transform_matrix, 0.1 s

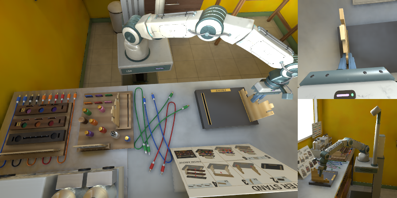R 481 585 105, 22 -1 -97, -5 -100 0, 6. Base. Camera 686 -2 740, -39 5 -92, 11 99 1
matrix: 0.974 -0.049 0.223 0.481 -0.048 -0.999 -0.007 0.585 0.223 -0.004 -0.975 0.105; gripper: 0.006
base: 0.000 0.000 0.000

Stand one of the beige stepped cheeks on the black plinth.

matrix: 0.973 -0.049 0.224 0.481 -0.046 -0.999 -0.015 0.585 0.225 0.004 -0.974 0.104; gripper: 0.024
